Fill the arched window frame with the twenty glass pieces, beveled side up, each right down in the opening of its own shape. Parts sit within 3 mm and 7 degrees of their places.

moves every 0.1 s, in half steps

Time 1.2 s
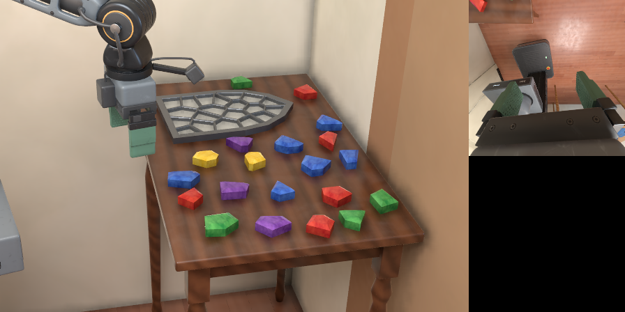C530 R465649522499600501539501408094e384584542

hold
B502500503
B508500512
B516500524
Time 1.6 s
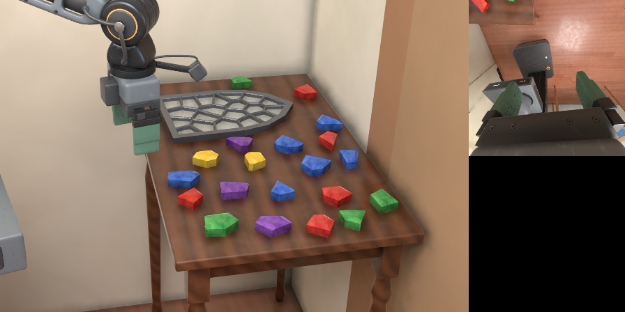C530 R467649525499600501541501409094e385584543

B525501536
R501500503 B532501546
B538502555
R501500503 B544503563
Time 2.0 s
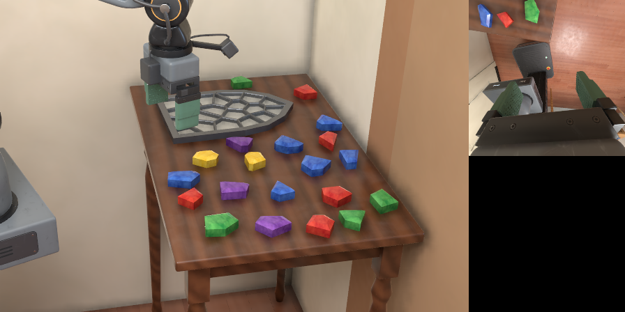C530 R481649548499600501554501416094e396584552

B549503569
B552503572
B554504575
B555504578
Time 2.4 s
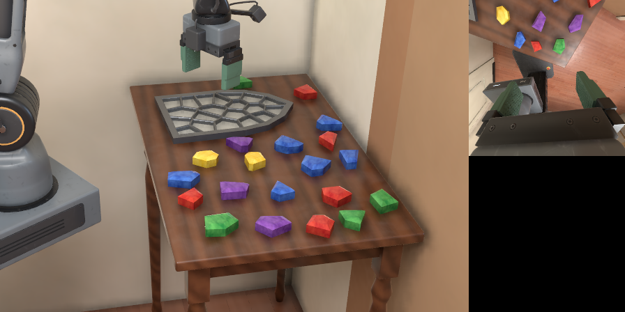C530 R496649586499600500572501430094e412584570

B554504576
B552504573
B550504569
B546503563
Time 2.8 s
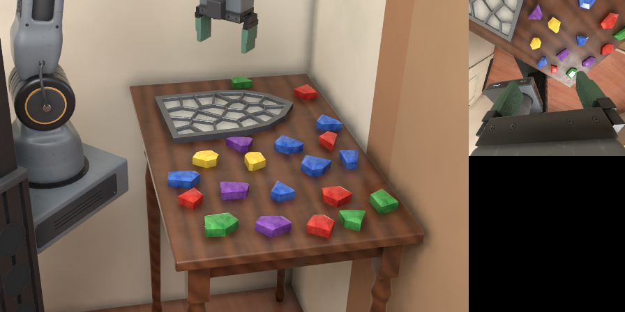C530 R502649621499600500584501446094e423584592

B540502555
B534502547
B527501538
B519501526
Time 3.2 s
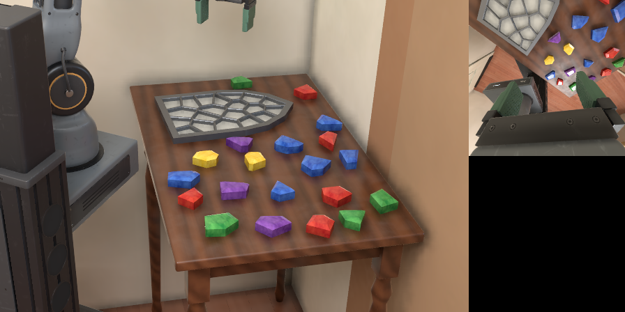C530 R502649649499600500591501459094e428584608

R500500496 B511501514
hold
hold
hold
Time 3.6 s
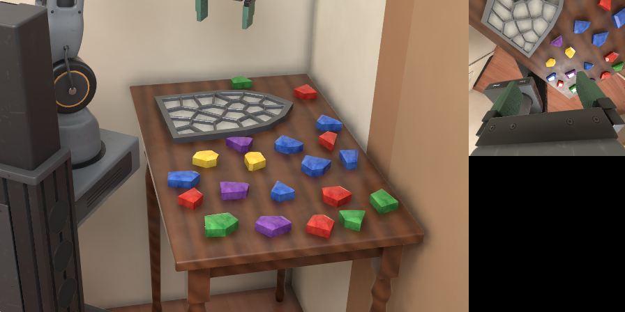C530 R501649653499600500592501461094e429584611

hold
R507506503500504500470 B500500500
R519514506500510500500
R547536518500524500500
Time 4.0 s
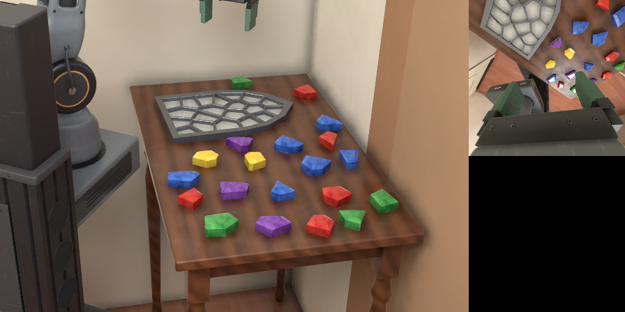C530 R503650653499600500591501458092e431584612

R574558530500538500500
R604574542501552498500
R621584547501564498500
R628590551501568498500
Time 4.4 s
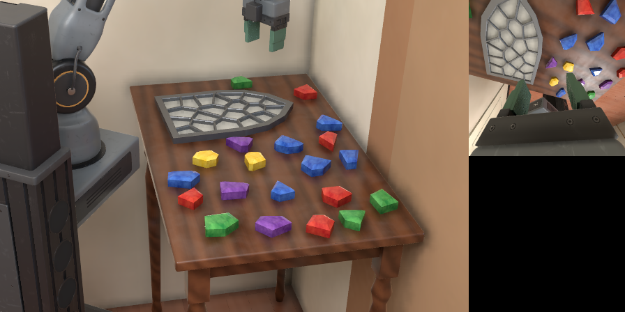C530 R527668663499600500564501423064e452592623

R630590551501568498500
R627588550501566498500
R619586547501564498500
R599588538501552498500
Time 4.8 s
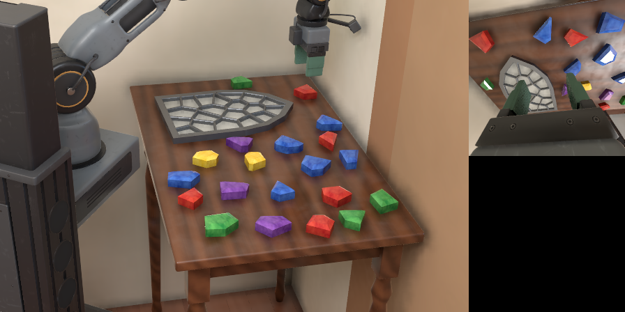C530 R553687673499600500522500402064e477615635

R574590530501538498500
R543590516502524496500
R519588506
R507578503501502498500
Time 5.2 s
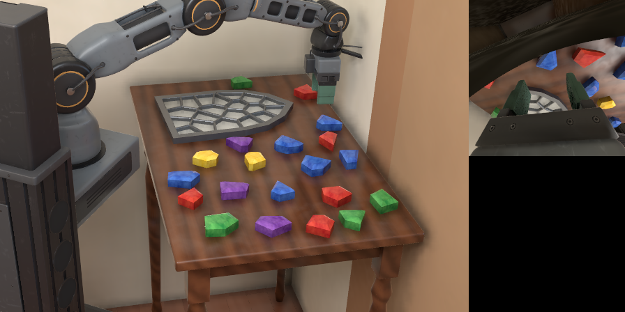C530 R561704676500600500507500400064e487635639

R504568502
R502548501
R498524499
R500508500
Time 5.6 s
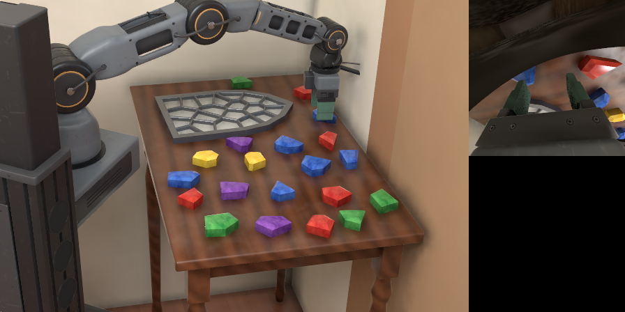C530 R561715677500600500507500400064e488641640

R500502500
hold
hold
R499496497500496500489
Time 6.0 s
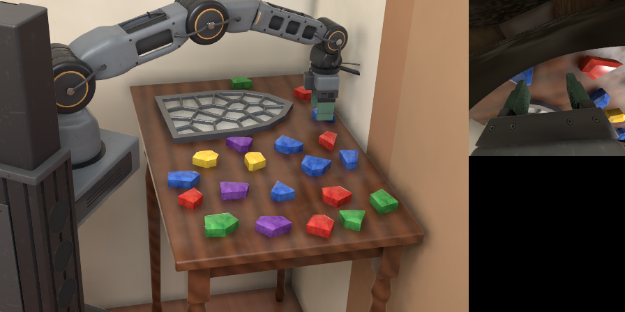C530 R561715676500600500508500400064e488641640

R499490491500486500500
R502484475500466500500
R502482460500444500500
R501486446500424500500
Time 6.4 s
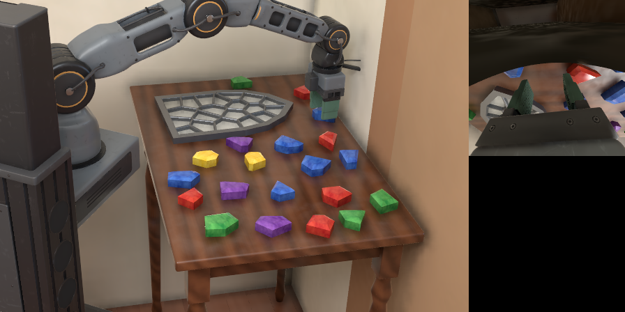C530 R561712670500600500539500408053e488636637

R501494437498412499500
R502500434498406499500
R503504436497408501500
R502512449499424502500
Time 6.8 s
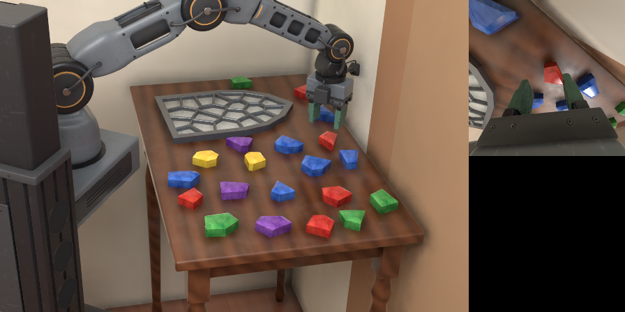C530 R562712656500600500588500452053e488629630

R501520461500444500500
R499518476500466500500
R499510491498486499500
hold
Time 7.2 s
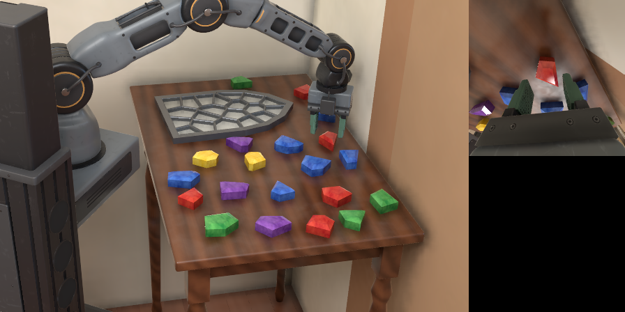C530 R562715652500600500596500472053e489629628

R500502500500500500500
hold
hold
R500508500
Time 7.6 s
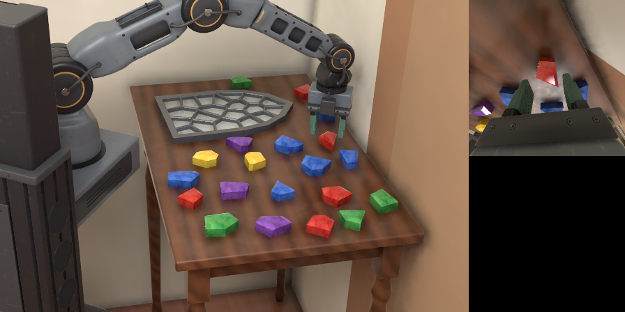C530 R562716652500600500596500472053e489629628

R502516501500498500500
R502522501
R500522500
R500518500
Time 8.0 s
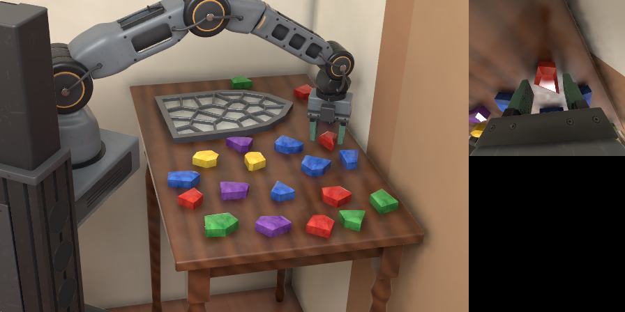C530 R562720652500600500596500473053e490632628

R500512500500500500478
hold
hold
hold
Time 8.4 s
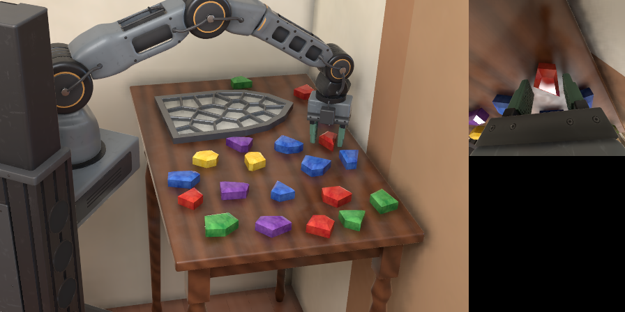C530 R562721652500600500596500473048e490633628

hold
hold
hold
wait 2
R500494500
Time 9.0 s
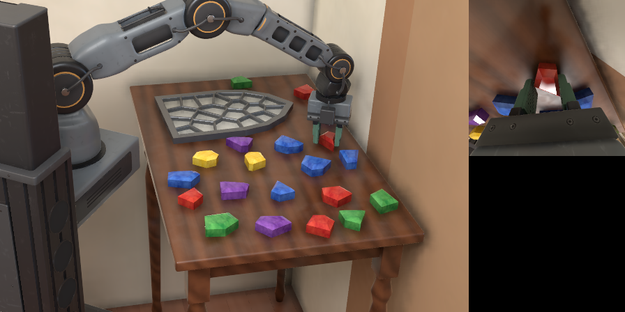C530 R562721652500600500596500473038e490633628

R500484500
R500462500
R497446501
R493440506500508500500
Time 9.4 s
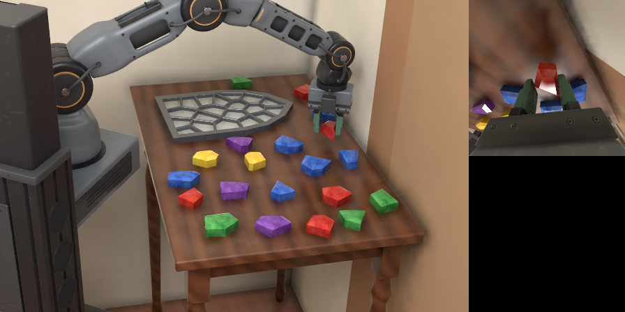C530 R562713652500600500596500473038e488629628

R484446513499520502500
R469466528500542500500
R454484541500562500500
R444494550502578501500
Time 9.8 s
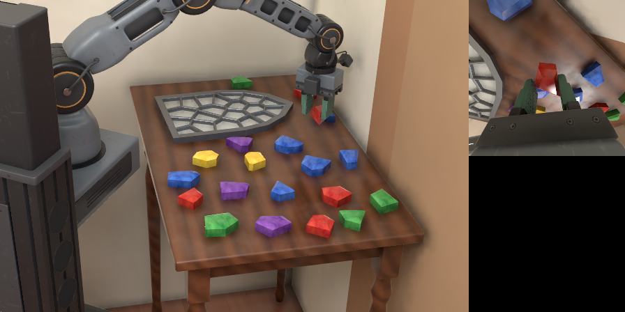C530 R554706659500600500580500440038e483621630

R437498556502586501500
R434500559502590501500
R434500559502590501500
R434500557502590501500
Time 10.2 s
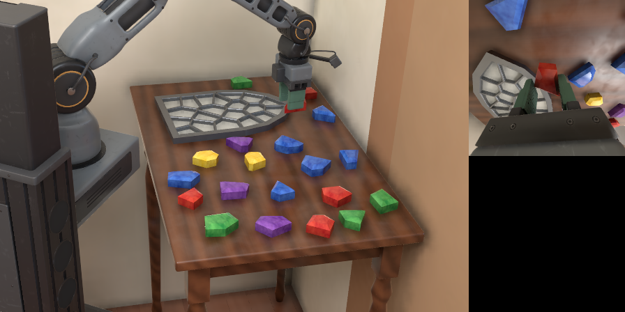C530 R540706671500600500525500403038e476614635

R434500557500590500500
R434500557500592500500
R434500557502592501500
R434498559502590501500
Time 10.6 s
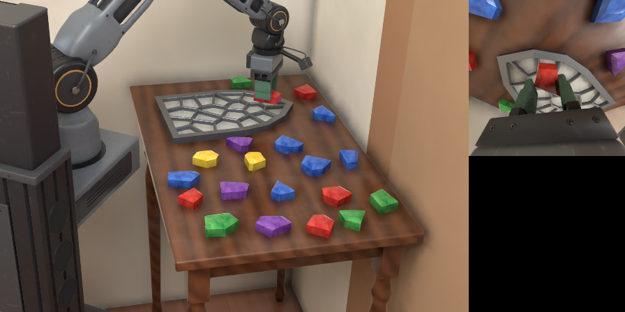C530 R525706684500600500457500410038e469610640

R434498559502590501500
R434500557502592501500
R434500557502592501500
R437500556502588501500
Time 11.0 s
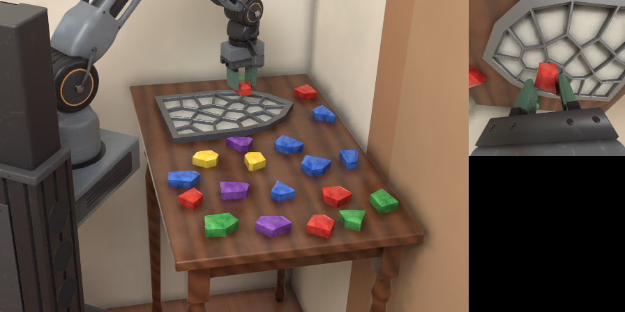C530 R511706696500600500410500457038e462608646

R440498553502582501500
R451498542500566500500
R466502529500548500500
R482510516500528500500
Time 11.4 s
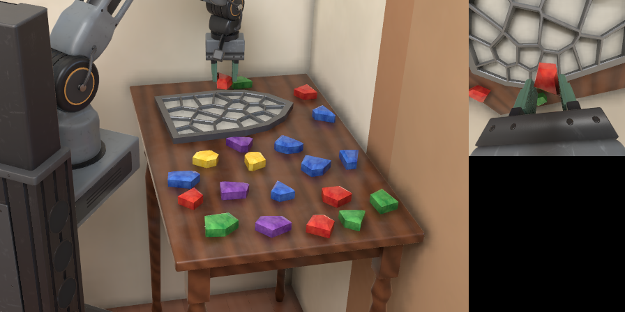C530 R502707704500600500400500500038e457608650

R493520506
R499530502502502501500
R500536500
R500528500500500500500
